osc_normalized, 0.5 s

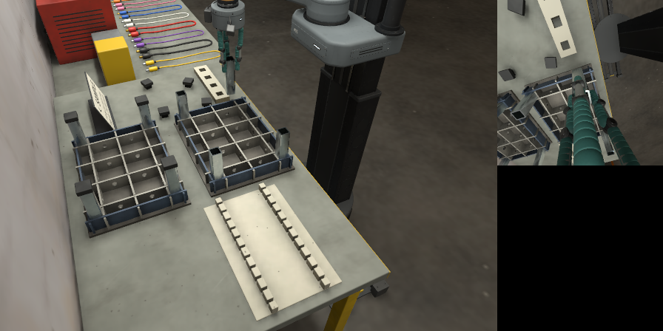R 399 -34 179, 0 -1 -100, -91 -41 0, 35. Base. Camera 808 994 783, -30 -65 -70, -91 42 0

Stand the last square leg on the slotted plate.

[-0.122, 0.186, -0.086, -0.003, 0.000, 0.117, 1.00, 0.000, 0.000, 0.000]
